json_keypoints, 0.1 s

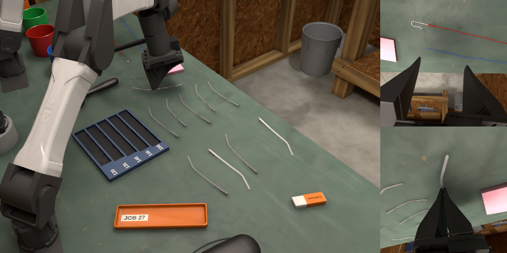R 398 30 820, 15 -11 -98, 25 96 -7, 3. L 400 296 934, 4 0 -100, -1 100 0, 75. Camera 168 -777 1402, 28 70 -66, 92 -40 -3
{"right": {"points": [378.9, 43.3, 937.9, 394.6, 19.0, 820.9, 400.4, 40.7, 819.3]}, "left": {"points": [395.0, 296.4, 1054.2, 399.3, 343.4, 934.1, 399.8, 248.4, 934.5]}}

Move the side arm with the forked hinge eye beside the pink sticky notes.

{"right": {"points": [379.7, 44.0, 932.8, 396.0, 21.0, 815.8, 401.1, 40.3, 814.4]}, "left": {"points": [395.0, 296.3, 1054.3, 399.3, 343.3, 934.1, 399.8, 248.3, 934.6]}}
